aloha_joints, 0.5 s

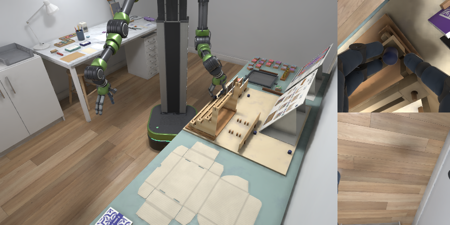R joints 10 53 22 2 -104 3, 691 -326 137, 19 -3 -98, 96 -22 19, 126, tips 0 -75 146, 12 74 147, -12 74 147. L joints 8 3 94 -37 -100 -89, 465 330 94, 2 -6 -100, -26 96 -6, 24, tips 0 21 146, 12 -21 147, -12 -20 147. Torso joints 698. Base. Camera 1711 167 914, -78 -10 -61, -10 99 -3
[0.136, 0.049, 1.648, -0.642, -1.743, -1.545, 0.19, 0.000, 0.021, 0.146, 0.012, -0.021, 0.147, -0.012, -0.020, 0.147, 0.176, 0.928, 0.386, 0.033, -1.818, 0.047, 1.00, 0.000, -0.075, 0.146, 0.012, 0.074, 0.147, -0.012, 0.074, 0.147, 0.698, 0.000, 0.000, 0.000]

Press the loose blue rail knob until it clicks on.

[0.105, 0.054, 1.690, -0.648, -1.800, -1.549, 0.21, 0.000, 0.022, 0.146, 0.012, -0.021, 0.147, -0.012, -0.022, 0.147, 0.177, 0.929, 0.384, 0.033, -1.816, 0.046, 1.00, 0.000, -0.075, 0.146, 0.012, 0.074, 0.147, -0.012, 0.074, 0.147, 0.698, 0.000, 0.000, 0.000]
